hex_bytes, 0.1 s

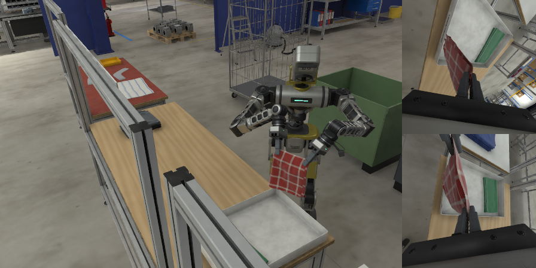R 321 878 1264, -11 77 -63, -56 -57 -60, 4. L 426 878 1166, -62 77 -16, -56 -57 -60, 5. Base. Camera 1977, -3 51 86, 100 6 0

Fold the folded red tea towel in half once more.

800800800800800800F8F800800800800800800F737AA800747
